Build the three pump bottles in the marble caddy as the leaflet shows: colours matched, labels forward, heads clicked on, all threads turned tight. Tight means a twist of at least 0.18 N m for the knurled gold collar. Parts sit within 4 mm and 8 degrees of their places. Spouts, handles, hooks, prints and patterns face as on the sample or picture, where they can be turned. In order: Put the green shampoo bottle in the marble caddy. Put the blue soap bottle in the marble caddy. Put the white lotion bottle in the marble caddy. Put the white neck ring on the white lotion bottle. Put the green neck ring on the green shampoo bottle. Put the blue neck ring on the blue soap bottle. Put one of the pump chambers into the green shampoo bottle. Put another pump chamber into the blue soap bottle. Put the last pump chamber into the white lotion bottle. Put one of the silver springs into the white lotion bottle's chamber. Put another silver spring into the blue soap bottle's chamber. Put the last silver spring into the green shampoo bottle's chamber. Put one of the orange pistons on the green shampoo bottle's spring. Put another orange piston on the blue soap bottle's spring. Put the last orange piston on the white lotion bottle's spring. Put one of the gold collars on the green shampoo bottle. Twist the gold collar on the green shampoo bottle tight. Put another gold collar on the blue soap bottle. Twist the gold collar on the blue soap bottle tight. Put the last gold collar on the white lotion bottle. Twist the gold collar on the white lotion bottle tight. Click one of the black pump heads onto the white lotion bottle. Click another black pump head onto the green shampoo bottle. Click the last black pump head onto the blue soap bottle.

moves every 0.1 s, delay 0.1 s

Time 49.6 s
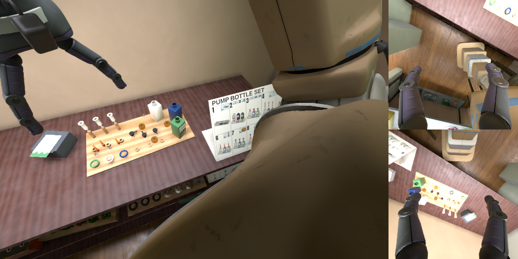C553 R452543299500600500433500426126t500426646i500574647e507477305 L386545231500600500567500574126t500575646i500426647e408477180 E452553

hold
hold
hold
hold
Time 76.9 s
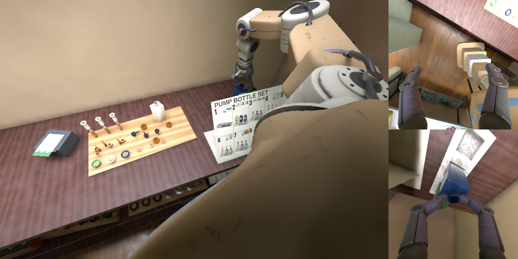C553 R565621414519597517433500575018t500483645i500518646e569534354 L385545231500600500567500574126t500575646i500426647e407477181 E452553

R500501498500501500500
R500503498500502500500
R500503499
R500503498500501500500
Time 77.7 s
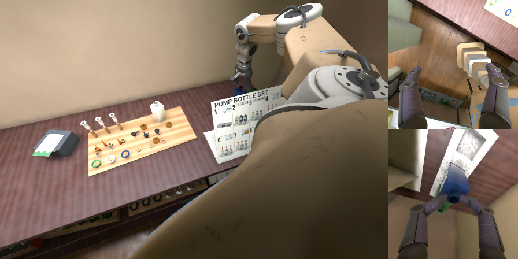C553 R565625414520597517435500576018t500483645i500518646e567536355 L385545231500600500567500574126t500575646i500426647e407477181 E452553

R500503498
R500503498
R500503498
R500503498
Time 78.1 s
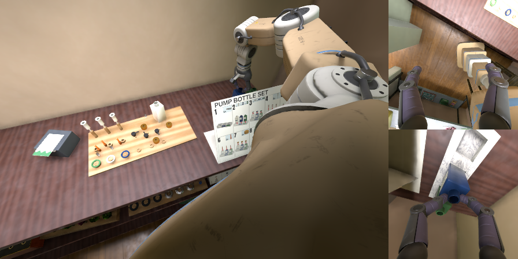C553 R565627414519597517435500576018t500483645i500518646e566537355 L385545231500600500567500574126t500575646i500426647e407477181 E452553

R500503498
R500503498
R500503498
R500503498
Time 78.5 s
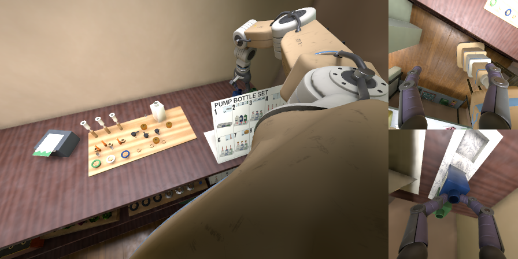C553 R565630414520597517435500576018t500483645i500518646e565538355 L385545231500600500567500574126t500575646i500426647e407477181 E452553

R500503498
hold
R500499498
hold
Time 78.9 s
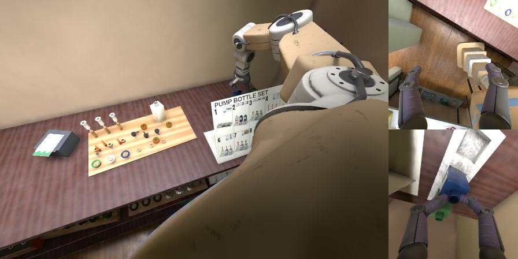C553 R565632414520597517435500576018t500483645i500518646e565539355 L385545231500600500567500574126t500575646i500426647e407477181 E452553

hold
Rt500511496i500483493
Rt500504499i500494498
Rt500499500i500501500
Rt500497500i500503500
Rt500496500i500504500
hold
Rt500498500i500502500
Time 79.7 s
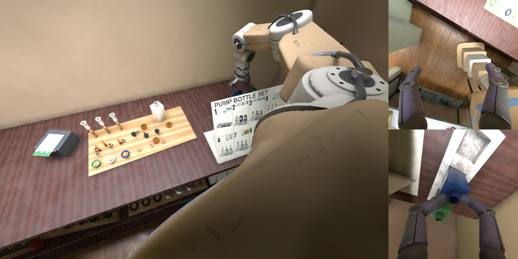C553 R565632414519597517435500576026t500479646i500522646e565540355 L385545231500600500567500574126t500575646i500426647e407477181 E452553

Rt500498500
hold
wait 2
R500490498t500489500i500512500
R500482498
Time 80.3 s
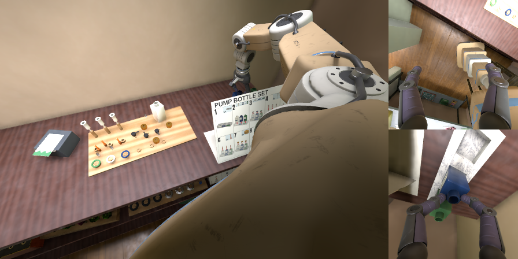C553 R565631414520597517435500576030t500476646i500523646e565540355 L385545231500600500567500574126t500575646i500426647e407477181 E452553

R501480498i500510500
R501481498t500496500
R500487498
hold
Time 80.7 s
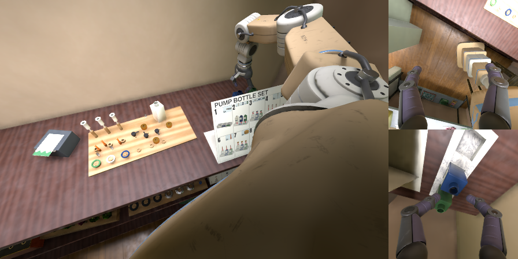C553 R565624414519597517435499576052t500465646i500534646e567536355 L385545231500600500567500574126t500575646i500426647e407477181 E452553

R500498498500500500500
hold
B500500501
B503503511
B508509528
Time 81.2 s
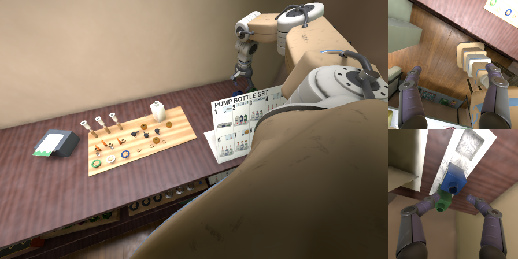C553 R565624414519597517435500576052t500465646i500534646e567536355 L385545231500600500567500574126t500575646i500426647e407477181 E452553

B511514544
B513516551
B513515549
B510512538
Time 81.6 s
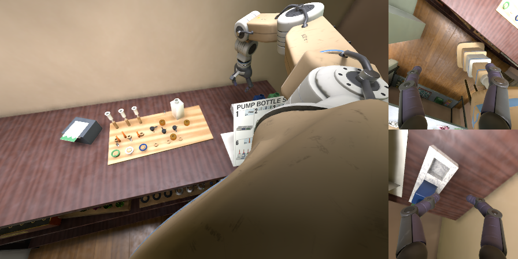C553 R564623414519597517435500576052t500465646i500534646e571536354 L385545231500600500567500574126t500575646i500426647e407477182 E452553

B505507521
hold
hold
R501499499
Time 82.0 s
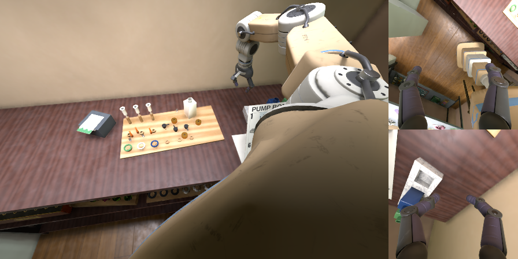C553 R565623414519597517435500576053t500465646i500534646e568536355 L386545231500600500567500574126t500575646i500426647e408477180 E452553

hold
hold
hold
hold
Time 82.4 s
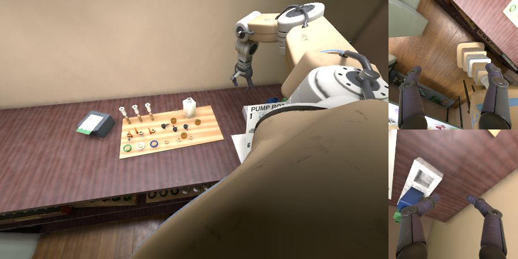C553 R565623414519597517435500576053t500465646i500534646e567536355 L385545231500600500567500574126t500575646i500426647e407477181 E452553

hold
hold
R496492497
R489486496
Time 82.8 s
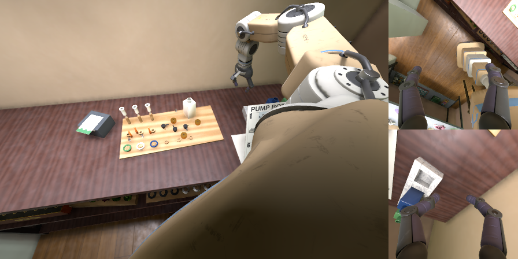C553 R565623414519597517435500576053t500465646i500534646e567536355 L385545231500600500567500574126t500575646i500426647e407477181 E452553

R476484494499502503500
R463487491498504505500
R451491488496507509500
R444495487494509513500
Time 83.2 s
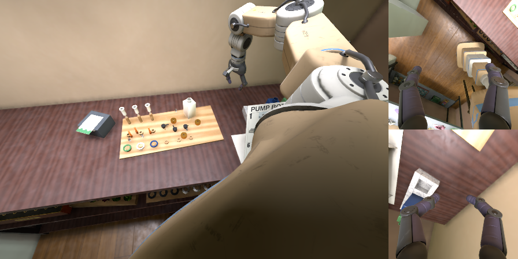C553 R552618412514598514438498579053t500465646i500534646e565533356 L385545231500600500567500574126t500575646i500426647e407477181 E452553

R441497486493511514500e470497505
R439498485493511514500
R440497486492511514500
R441499486491511514500
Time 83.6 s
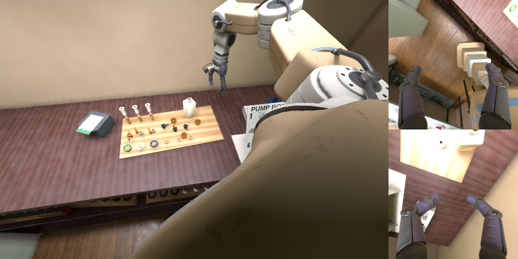C553 R526618406496600503453495588053t500465646i500534646e554533357 L385545231500600500567500574126t500575646i500426647e407477181 E452553

R443501487492510513500e465507499
R448504487492509511500e465506498
R460507490495506508500e469511497
R471510492497503505500e474512496
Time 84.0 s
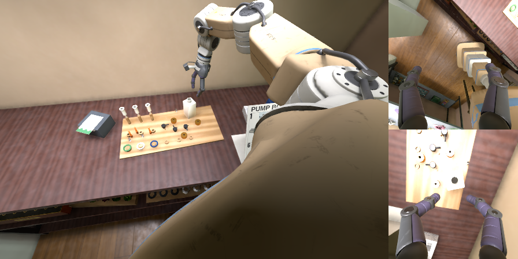C553 R502619401478597493466500594053t500465646i500534646e539535357 L386545231500600500567500574126t500575646i500426647e407477181 E452553

R486511494e483511496
R495509496e490509496
R500505497e495506498
hold
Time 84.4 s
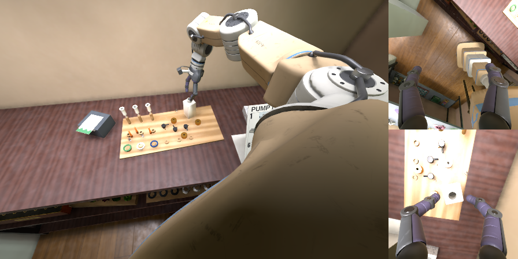C553 R495624400476597491468500595053t500465646i500534646e532539356 L386545231500600500567500574126t500575646i500426647e408477180 E452553

hold
hold
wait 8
R502502496t500505500i500495500
R503507495
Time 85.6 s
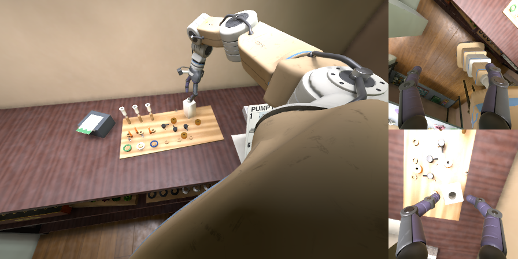C553 R496625400475597492468500595052t500465646i500534646e532540356 L386545231500600500567500574126t500575646i500426647e408477181 E452553

R502512496t500505500
R502513496t500505500i500495500
R501510497t500505500i500495500
R501506497t500501500i500499500
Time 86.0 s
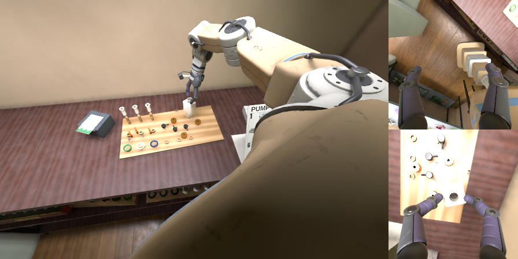C553 R496630400475597491468500595040t500472646i500529646e532543356 L386545231500600500567500574126t500575646i500426647e407477180 E452553

R500502497t500505499i500493499
Rt500501500i500499500
R501498497t500507498i500491498
Rt500499500i500501500
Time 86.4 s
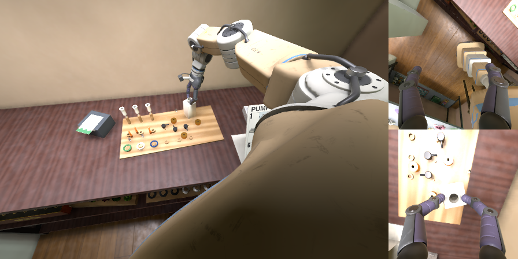C553 R496632400475597492468500595032t500475646i500524646e531545355 L386545231500600500567500574126t500575646i500426647e408477181 E452553

Rt500504501i500496501
Ri500498501
hold
Rt500506500i500495500
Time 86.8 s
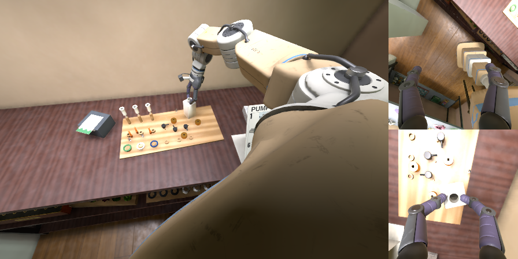C553 R496632400475597492468500595025t500479646i500521647e531545356 L386545231500600500567500574126t500575646i500426647e407477180 E452553

Rt500506500i500495500
Rt500506500i500499500
Rt500505498i500491497
Rt500510495i500483493
Rt500514493i500475489
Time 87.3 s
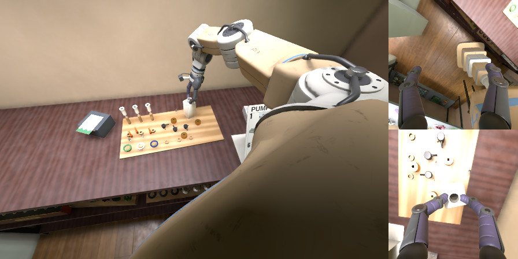C553 R496632400475597492468500595020t500483647i500520647e531545356 L386545231500600500567500574126t500575646i500426647e407477181 E452553

Ri500477490
Rt500515493i500477490
Rt500515494
R501498497
R501497497
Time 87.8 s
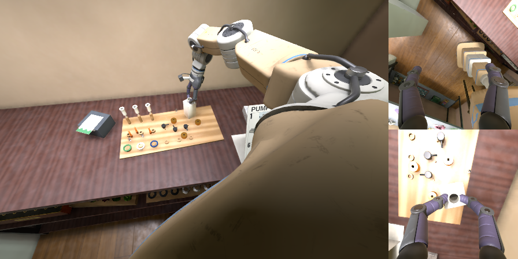C553 R496632400475597491468500595018t500484646i500518646e531545355 L386545231500600500567500574126t500575646i500426647e408477180 E452553

R502489497
R506480497501499500500
R520473497502493499500
R535471496504484498500
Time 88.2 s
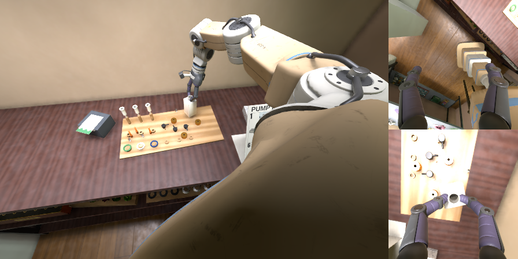C553 R498627400476597492466499594018t500483646i500518646e535542356 L386545231500600500567500574126t500575646i500426647e408477180 E452553

R544477496506471497500
R547483497508460495500
R547488497507456495500
R548492497506455494500
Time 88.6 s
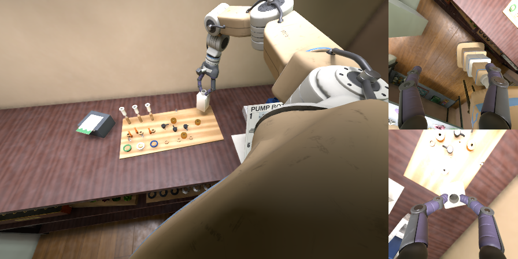C553 R517618399485599493426494567018t500483646i500518646e549533358 L386545231500600500567500574126t500575646i500426647e407477181 E452553

R547494497505455494500
R549494497504454494500e514488496
R548495497502454494500
R549495497500453494500
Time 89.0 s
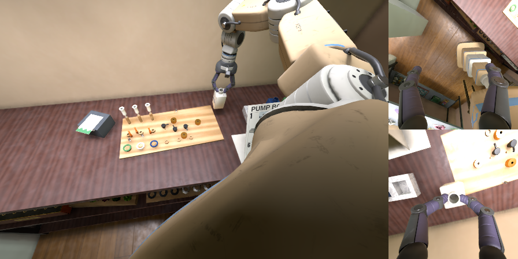C553 R538616399498600493400498506018t500483646i500518646e559528356 L385544231500600500567500574126t500575646i500426647e407477181 E452553

R548494498499454494500
R547495498498455494500e510501498
R548495498496454493500e511503498
R547496498495455493500e510504498
